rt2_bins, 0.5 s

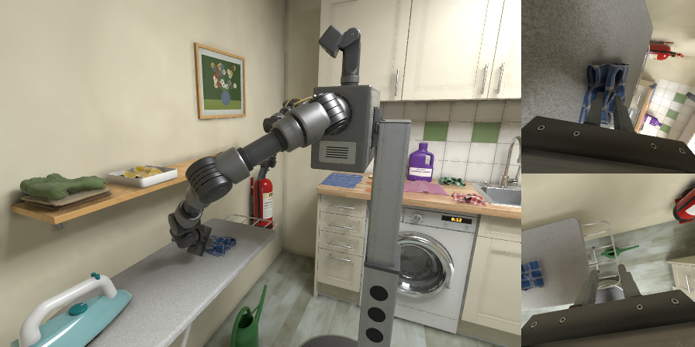R 499 -173 1101, 34 4 -94, 3 -100 -3, 36. L 515 249 914, 8 -81 -57, -3 -58 82, 18. Base. Camera -136 1072 1451, 44 -87 -23, -89 -45 -1

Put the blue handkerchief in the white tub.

0 128 128 128 128 128 128 172 128 128 130 128 128 128 212 128 128 128
